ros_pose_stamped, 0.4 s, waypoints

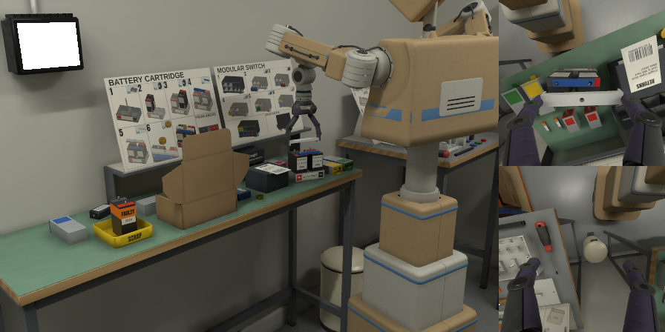R 341 -377 177, 0 0 -100, 0 100 0, 126, tips 0 -74 146, 0 74 147. L 401 186 163, 0 0 -100, 13 99 0, 117, tips 0 67 146, 0 -66 147. Base. Camera -1062 1305 602, 82 -50 -28, -52 -85 -2
right_pose: {position: {x: 0.3413, y: -0.3772, z: 0.1770}, orientation: {x: 0.000, y: -1.000, z: 0.000, w: 0.001}}
right_gripper: {position: 0.1261}
right_thumb: {thumb_x: 0.0000, thumb_y: -0.0744, thumb_z: 0.1461}
right_index: {index_x: 0.0000, index_y: 0.0736, index_z: 0.1467}
left_pose: {position: {x: 0.4006, y: 0.1861, z: 0.1626}, orientation: {x: -0.063, y: -0.998, z: -0.001, w: 0.002}}
left_gripper: {position: 0.1169}
left_thumb: {thumb_x: 0.0000, thumb_y: 0.0672, thumb_z: 0.1464}
left_index: {index_x: 0.0000, index_y: -0.0663, index_z: 0.1473}
base: {forward: 0.0000, left: 0.0000, turn_left: 0.000}

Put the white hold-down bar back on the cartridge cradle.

right_pose: {position: {x: 0.3411, y: -0.3769, z: 0.1772}, orientation: {x: 0.000, y: -1.000, z: -0.001, w: 0.001}}
left_pose: {position: {x: 0.4121, y: 0.1641, z: 0.1425}, orientation: {x: -0.080, y: -0.997, z: 0.002, w: 0.001}}
left_gripper: {position: 0.1020}
left_thumb: {thumb_x: 0.0000, thumb_y: 0.0294, thumb_z: 0.1479}
left_index: {index_x: 0.0000, index_y: -0.0091, index_z: 0.1444}
base: {forward: 0.0000, left: -0.0001, turn_left: 0.000}
